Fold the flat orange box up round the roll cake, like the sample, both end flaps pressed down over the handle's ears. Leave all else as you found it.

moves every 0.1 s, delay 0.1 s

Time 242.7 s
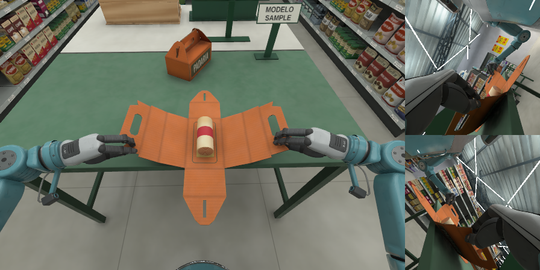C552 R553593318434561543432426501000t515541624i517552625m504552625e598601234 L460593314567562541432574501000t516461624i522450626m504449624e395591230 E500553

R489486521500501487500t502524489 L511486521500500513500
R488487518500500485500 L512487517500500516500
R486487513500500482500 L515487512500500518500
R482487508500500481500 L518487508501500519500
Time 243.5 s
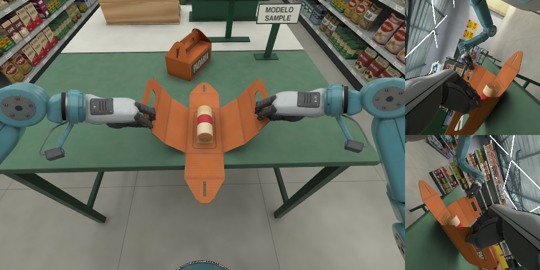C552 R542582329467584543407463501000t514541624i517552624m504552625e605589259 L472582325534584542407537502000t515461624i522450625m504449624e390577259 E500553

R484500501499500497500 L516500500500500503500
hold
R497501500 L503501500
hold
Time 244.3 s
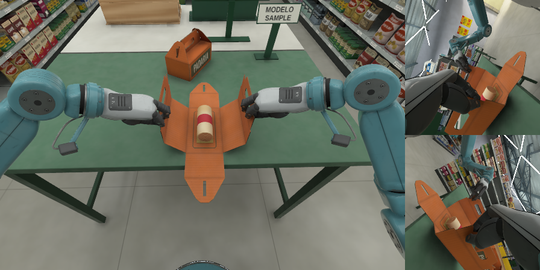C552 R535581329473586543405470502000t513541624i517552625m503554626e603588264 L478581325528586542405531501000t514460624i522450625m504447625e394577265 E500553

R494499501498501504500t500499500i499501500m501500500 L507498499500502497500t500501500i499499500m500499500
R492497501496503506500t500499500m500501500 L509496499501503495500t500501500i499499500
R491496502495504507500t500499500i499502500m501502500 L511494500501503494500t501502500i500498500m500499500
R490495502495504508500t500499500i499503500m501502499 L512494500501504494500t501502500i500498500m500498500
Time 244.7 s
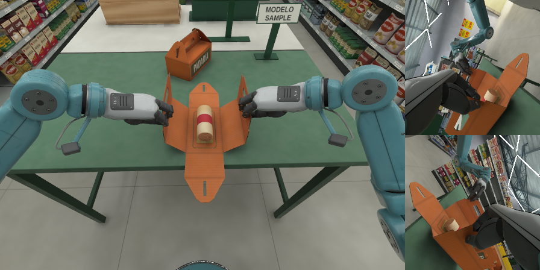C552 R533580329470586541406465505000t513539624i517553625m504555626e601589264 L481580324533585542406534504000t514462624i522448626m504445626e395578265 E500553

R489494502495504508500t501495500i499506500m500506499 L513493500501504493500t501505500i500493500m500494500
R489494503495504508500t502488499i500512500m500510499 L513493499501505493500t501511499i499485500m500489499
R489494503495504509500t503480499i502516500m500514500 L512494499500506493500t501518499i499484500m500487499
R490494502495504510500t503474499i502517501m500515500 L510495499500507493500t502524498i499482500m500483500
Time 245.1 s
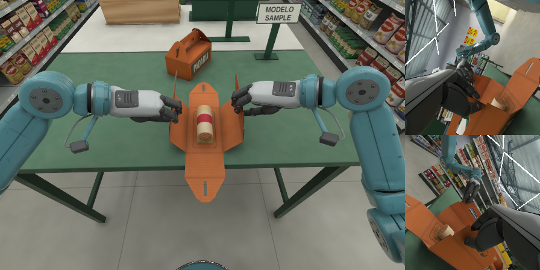C552 R529578330463585536411456513012t513533624i516559625m504562625e597591265 L486577324543581541410543510013t514468624i522442626m504440626e398581266 E500553

R490494502496502511500t503472498i501519501m500516500 L509496499500508493500t502527498i499482500m500484501
R491494502497501511500t503472497i503518501m500517500 L508497499500508494500t502528497i500481500m500483501
R491495501497500511500t503480497 L508496499500507494500t502521497m500487500
R491496501497499511500t504489498 L508496499500507494500t503512498
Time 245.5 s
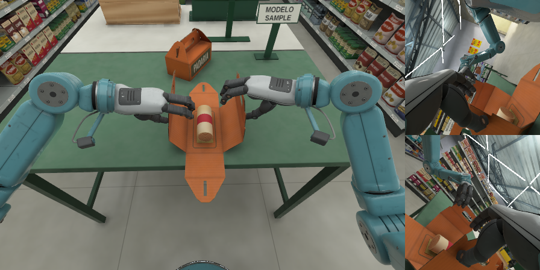C552 R524575331451581533420444519066t516501623i519581626m504581626e593593264 L491575323555576535416551519065t516499623i521419626m504420626e402583268 E500553

R491496501498499511500t504497499 L509496499500508494500t502504499
R492496502498500512500t503502501 L509496499500508494500t501499501
R491496501498500512500t501505501 L510497499500507494500t499495501
R486496501498498510500t500508502 L514498499499505495500t498493502
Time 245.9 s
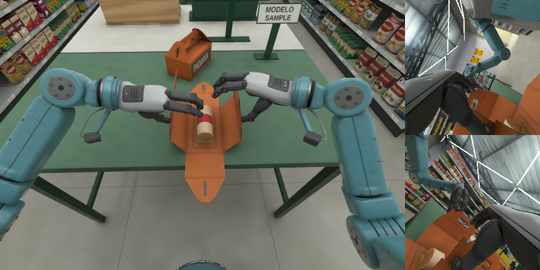C552 R520573331438573529430432520083t519490621i521588626m504588625e589596262 L495573323564571528424558528084t518511620i521412626m504412626e406584270 E500553

R481496501498497508500t498510501 L519498499498504496500t498491501
R480497502498497506500t497508501 L519498499499504497500t498491501
R481498501t497507501 L516498499499503497500t499492501
R485498502497499495500t497504500 L509498499
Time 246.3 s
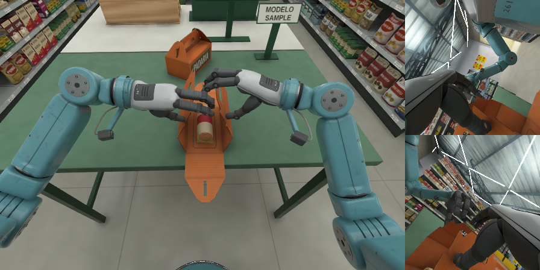C552 R513571332429566525437425521073t517500622i521588626m504588625e583598263 L502572322570567523429563532075t516502622i521412626m504412626e412586273 E500553

R489499502495499487500t498504500 L504497499t499496500
R491500503495500483500t499502500 Lt499498500
R492501503495500482500 L501498499
R493502503494500482500t500501501 Lt500498501
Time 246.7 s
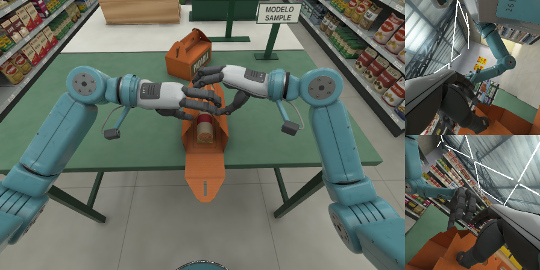C552 R508571332439577520427436524069t514504623i521588626m504588625e583593271 L504571321572566521431564533070t515497623i521412626m504412626e414586274 E500553

R493503503494500483500t500502501
R494504502494500483500 L499500500
R494505501494500482500t500503500 Lt500498500
R496505501495500482500 L499500500t501498500
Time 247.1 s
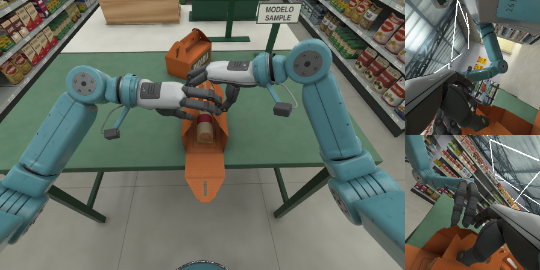C552 R506573333461591512413459528068t514505624i521588626m504588625e582584281 L504570321572566522431564532069t514496624i521412626m504412626e414586274 E500553

R497505501495499482500t501502500 L499500500
R498506501495498483500 L499500500
R498506501495498484500
R499505500496499487500e495481513 L499501500
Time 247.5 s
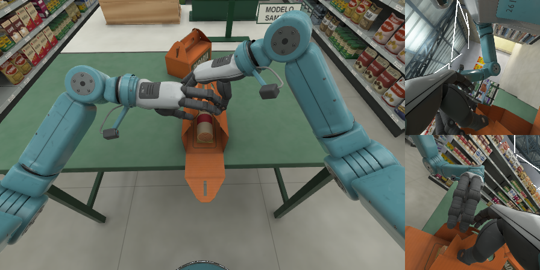C552 R505575333486599505406485529066t515507624i521588626m504588625e578574290 L504570321572566522431564533068t515495624i521412626m504412626e414586274 E500553

R499503500497499491500e500484509 Lt501499501
Rt501500501
L500500500
R500501500500500500500 L500500500
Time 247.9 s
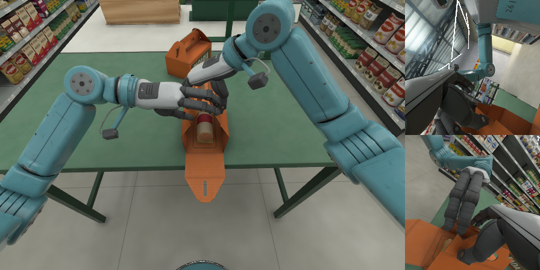C552 R506577333500600500404500528066t515507624i521588626m504588625e577568294 L503570321572566522431564533067t515494624i521412626m504412626e414586273 E500553

Lt501501500
hold
R500500500500498500500i500497500m500495500 L494498500500500501500t500495500i500504500m500505500
R500501498500494500500 L482494500499499503500e484490500
R501502497500490500500m500500499 L470489499498498505500i500504500m500505500
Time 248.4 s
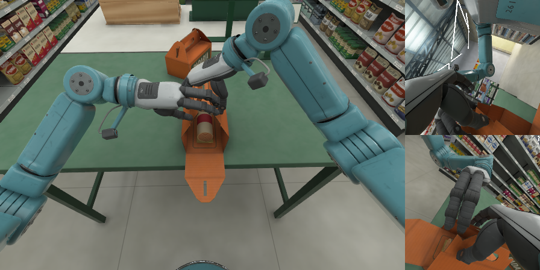C552 R506577333500600500404500527066t515506624i521587626m504587626e577568294 L503570321571567522430564532066t515494624i521412626m504412626e413586273 E500553

R501502496500486500500i500497500m500502500 L462486499497498506500t500499500i499500500m500501500
R502502496500485500500 L460485503496498507500t500494500i500504500m500502500
R501502496500486500500i500497499 L462486510495497509500t500499500i500502500
R501503497500490500500t500508500m500497500 L469486520493495511500t500497500i500502500
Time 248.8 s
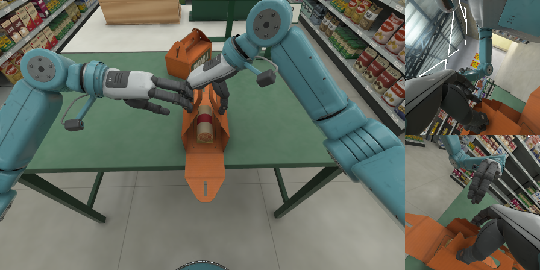C552 R506578332500600500400500509065t516506624i521584626m504587625e576567294 L488565321565573521424559528058t515489624i521416626m504417626e403579273 E500553

R501503498500495500500i500499500 L479488529491494513500t500501500
R501504499500498500500t500508500i500498501m500496500 L488490536490493515500
R501506500500499500500t500505500i500495500m500496500 L494492541490492515500
R500507500i500494500m500496500 L500493541490492515500
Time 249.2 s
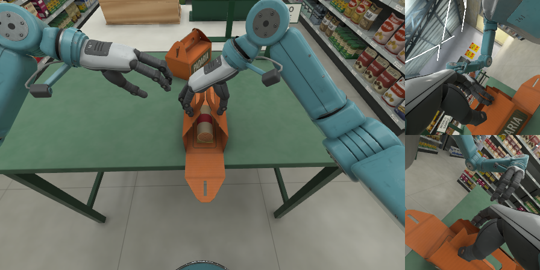C552 R506578331500600500400500500057t515512624i521583626m504585625e576567294 L477561332549586516413547515054t515487624i521418626m504418626e401567281 E500553

R500507500t500504499i500494499m500496499 L506494536490492515500
R500506500t500505500m500497500 L521497528492494515500
Rt500506500i500495500m500497500 L539500519494497513500
Rm500497500 L552503510496500511500
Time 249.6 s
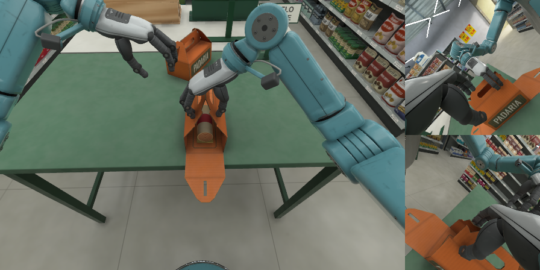C552 R506580331500600500400500499050t515515624i521578625m504580625e576568294 L480559347528596506404528500055t515488624i521418626m504418626e412554294 E500553

Rt500506500i500495500m500497500 L556504503497501510500
L549504499498500508500
L537503498499500505500
L523502498499500503500
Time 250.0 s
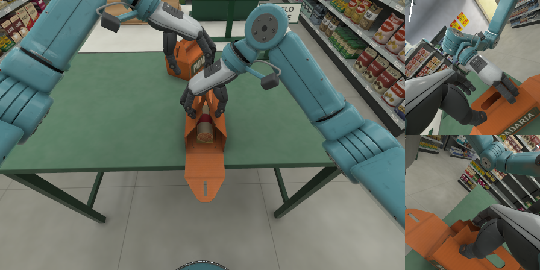C552 R506580331500600500400500499045t515517624i521576625m504577625e576568294 L500560349513599501401513499055t515488624i521418626m504418626e431546302 E500553

hold
L502500500
hold
hold
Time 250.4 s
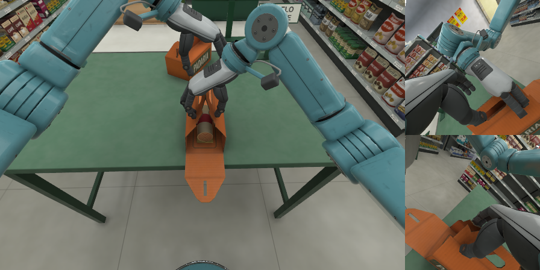C552 R506580331500600500400500499044t515518624i521576625m504577625e576568294 L506561348510599500401510499055t515488624i521418626m504418626e436545303 E500553

hold
Rt502506500i500493500m500493500
Rt501515500i501493501m500492501
hold
Rt499512500
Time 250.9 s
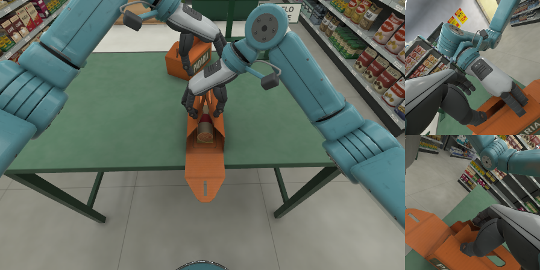C552 R506580331500600500400500499034t515523625i521572626m504572626e576568294 L506561348510599500401510499055t515488624i521418626m504418626e435545303 E500553

Rt499507499i500495500
Rt499504499i500494500m500497500
Ri500494500
hold
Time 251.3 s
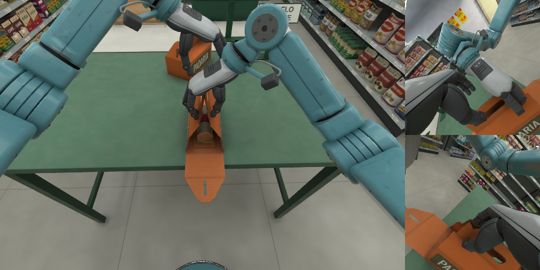C552 R506580331500600500400500499026t515528625i522569627m504570626e576568294 L506561348510599500401510499055t515488624i521418626m504418626e435545303 E500553

hold
Rt501503500
Rt502503500
Rt503503500
hold
Rt503515499i500492500m499492501
Ri500493500
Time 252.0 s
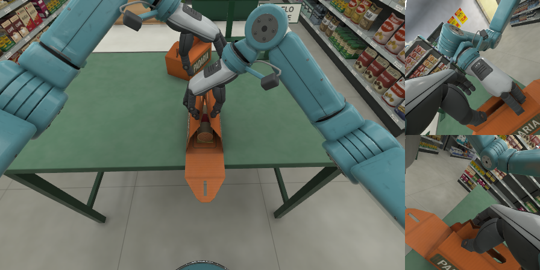C552 R506580331500600500400500499025t516528625i522567627m504568626e576568294 L506561348510599500401510499055t515488624i521418626m504418626e435545303 E500553

Rt501514498
R500503500t501508498i500495499m500495499
Ri500495499
Ri499494499
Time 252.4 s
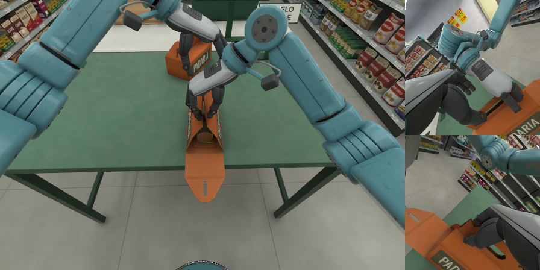C552 R506581331500600500400500499010t516537625i522562627m503562628e576568294 L506561348510599500401510499055t515488624i521418626m504418626e435545303 E500553

hold
hold
hold
hold
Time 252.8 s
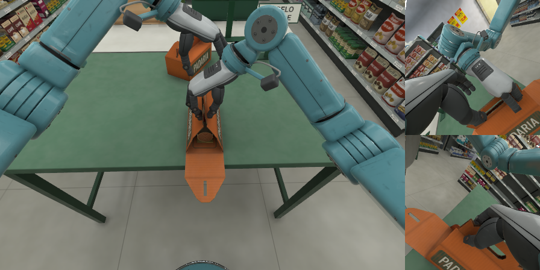C552 R506581331500600500400500499009t516537625i521560627m503561627e576568294 L506561348510599500401510499055t515488624i521418626m504418626e435545303 E500553

Rt502504499 L500513500t500495500i500505500m500505500
L500525499e493513497
Rt503504499 L499534499i500505500m500506500
Ri500496499 L498536499t500496500i500506500m500506500
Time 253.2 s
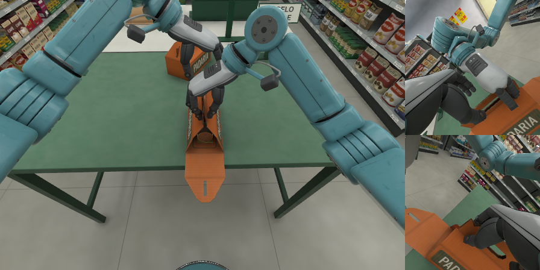C552 R506581331500600500400500499008t516537625i521560627m503561627e576568294 L506567348510599500401510499047t515484625i521422626m504422626e434548302 E500553

Ri500495499 L499534499t500496500i500506500m500506500
L500527499t500496500i500506500m500506500
L500515499t500496500i500506500m500506500
Lt500496500i500506500m500506500
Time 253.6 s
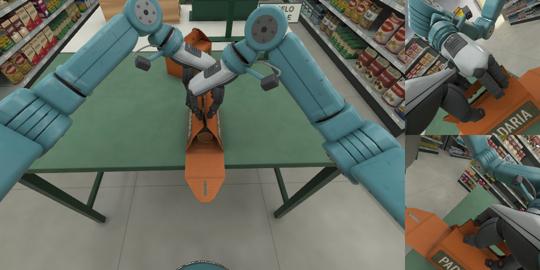C552 R506581331500600500400500499008t517537625i522559627m503560627e576568294 L506580347510599500401510499036t516480625i521429626m504429626e432555300 E500553

L500501500t499496500i500506500m500506500
Lt499495500i500506500m500506500
Lt500495500i500506500m500506500
Lt500495500i500506500m500506500
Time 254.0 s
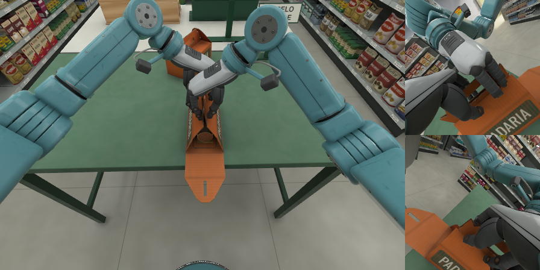C552 R506581331500600500400500499008t517537625i522559627m503560627e576568294 L506580347510599500401510499024t515475625i521436626m504437626e432556300 E500553

Lt500495500i500506500m500506500
Lt500495500i500506500m500506500
Rt501504499 Lt500495500i500507500m500501500
Rt500507499m500497500 Lt500494500i500502499m500500499
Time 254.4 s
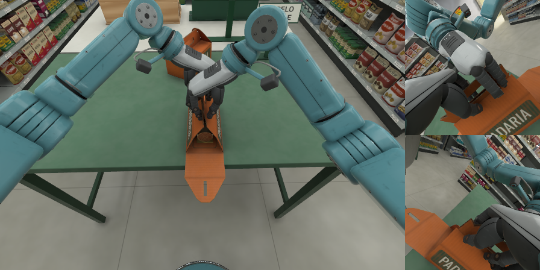C552 R506581331500600500400500499007t517538625i522559627m503560627e576568294 L506580347510599500401510499012t515469625i521442626m504443626e432556300 E500553

Rt500508499m500496500 Lt500494500
Rm500495500 Lt500494500i500500499
Ri500495499 Lt500494500
Rt501505498i500494499m500496499 Lt500498499i500501500m500501500
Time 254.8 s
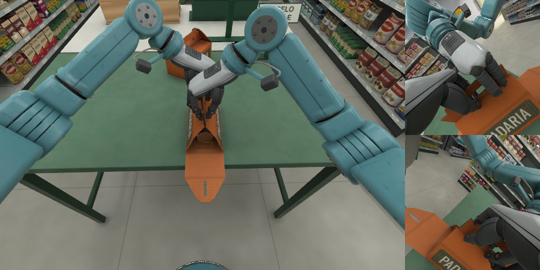C552 R506581331500600500400500499003t517540625i522558627m503558628e576568294 L506580347510599500401510499005t515463625i521443625m504442625e432556300 E500553

Lt501490496i500507497m500504498
Lt502482492i499512495m501506497
Lt502477489i499515493m501507496
L500499500t502479491
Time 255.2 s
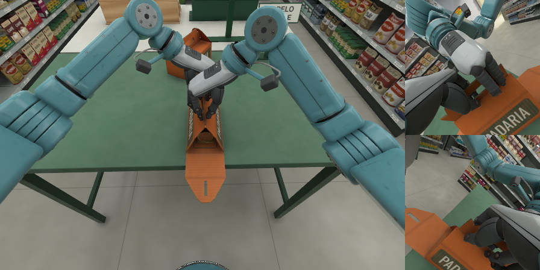C552 R506581331500600500400500499001t517540625i522556627m503556627e576568294 L506581347510599500401510499000t516459623i521445625m504444624e432556300 E500553

hold
Ri499495499 L500498500
Lm500506498
Rt502505498i499494498
hold
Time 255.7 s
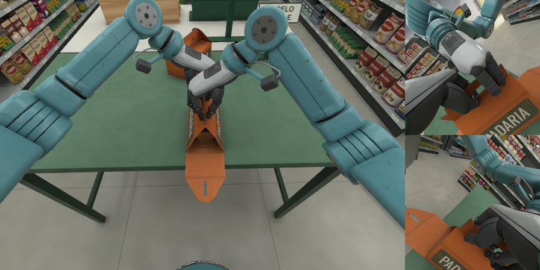C552 R506581331500600500400500499000t517540625i522555627m503556627e576568294 L506580347510599500401510499000t516459623i522446625m505445624e432556300 E500553

hold
hold
Rt501503499i500498499m500499500
Rt500500501i500500501m500501500
Rt500499500i500501500
